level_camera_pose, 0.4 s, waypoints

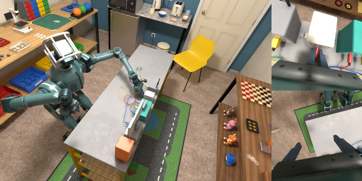R -309 898 586, 0 100 0, 38 0 93, 110. L 193 1116 1034, 51 83 -21, -37 -1 -93, 11. Base. Camera 1160, 8 72 69, 99 -11 0
R423724396500600500538500593110 L548779509551583479463499407011 B500500500

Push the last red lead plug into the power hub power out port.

R423725396500600500538500593110 L552779508561575475463499407000
